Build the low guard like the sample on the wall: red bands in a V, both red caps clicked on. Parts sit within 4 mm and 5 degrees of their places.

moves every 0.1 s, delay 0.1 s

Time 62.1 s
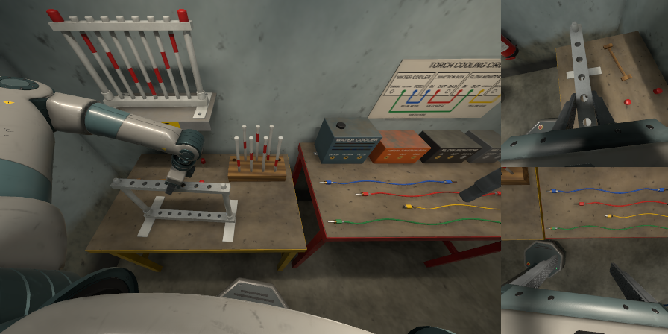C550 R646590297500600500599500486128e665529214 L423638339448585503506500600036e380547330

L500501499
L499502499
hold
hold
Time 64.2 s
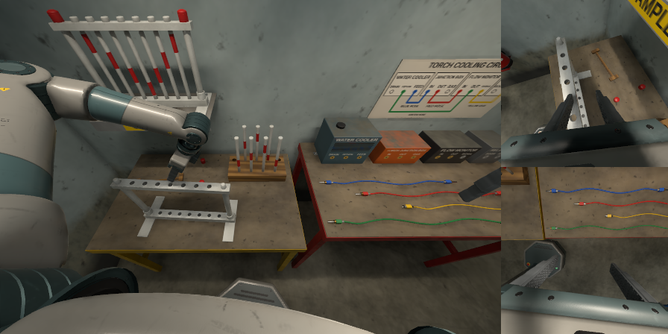C550 R646590297500600500599500486128e664529214 L427627351446583510519500598056e385541333

L496529568502523504500
L494539563502522503500
L493546559502522503500
L494549558503522503500
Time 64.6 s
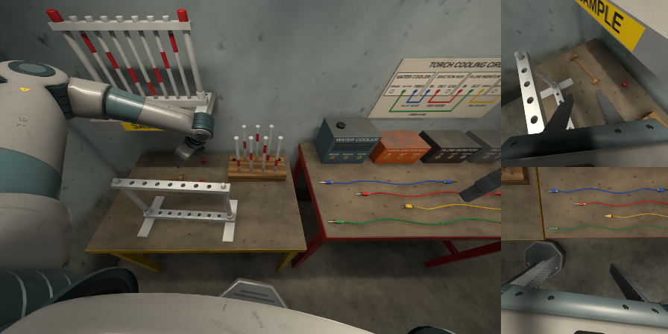C550 R646590297500600500599500486128e664529214 L426635373446581524541501591056e389543336

L495548559503523503500
L496546560504524502500
L497544561504525502500
L497544561504526502500
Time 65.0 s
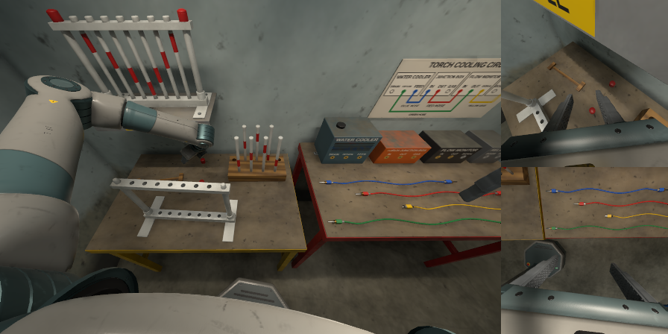C550 R646590297500600500599500486128e664529214 L425650391450578537560501580056e393551338

L497545561504526503500e507536501
L496548559505526503500e507540500
L496550556505525503500
L496553552506525502500
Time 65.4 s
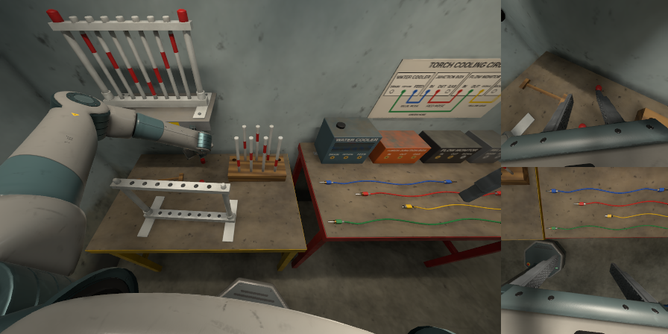C550 R646590297500600500599500486128e664530214 L425664411459575552579501561056e395561339

L497555547506523502500
L497555537505519501500
L499553526504514501500
L499543515502509500500
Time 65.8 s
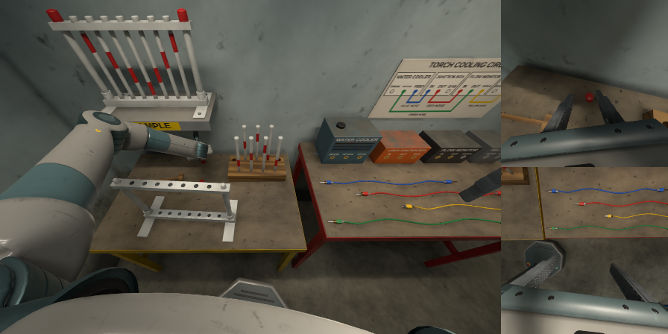C550 R646590297500600500599500486128e664530214 L424680426471571564591500541056e400574338

L500532506
L499518501
hold
hold
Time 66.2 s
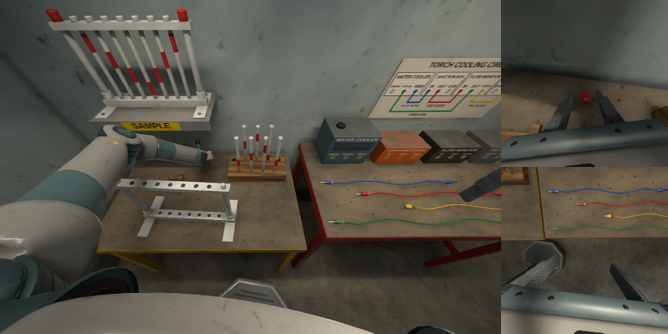C550 R646590297500600500599500486128e664530213 L424692430476570567594500534056e404583338

hold
hold
L499504500500500500496
L499508502500500500493
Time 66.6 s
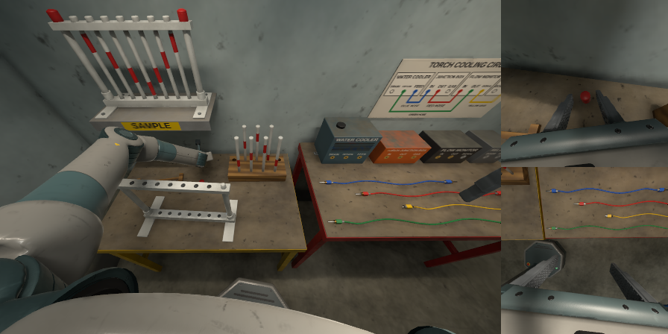C550 R646590297500600500599500486128e664530214 L424693431476570567594500533052e404584337

L499513505
L498517507
L497520508
L496521509501500500497
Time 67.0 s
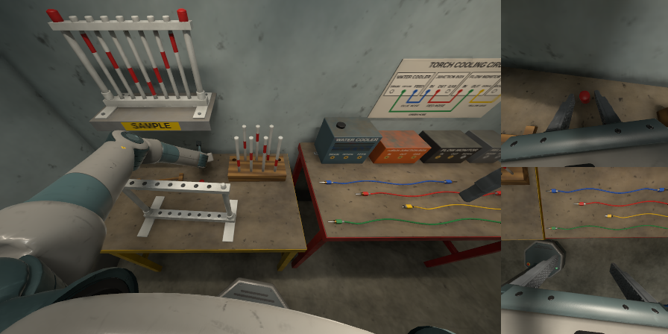C550 R646590297500600500599500486128e664529214 L423697432476570567594500533049e407587337

L496519507
L497514506
L498508503
hold
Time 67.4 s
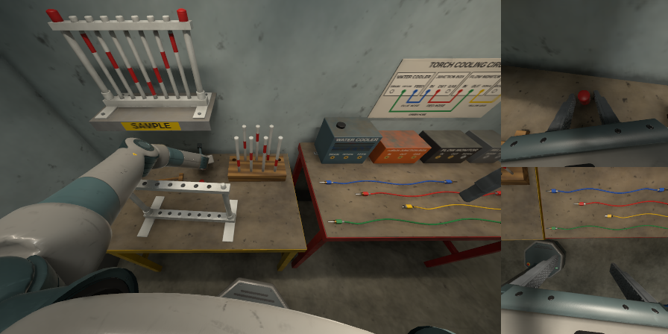C550 R646590297500600500599500486128e664529213 L422703435476570568594500533046e412594336

hold
L499500499500500500460
L499500499500500500460
L499500499500500500460
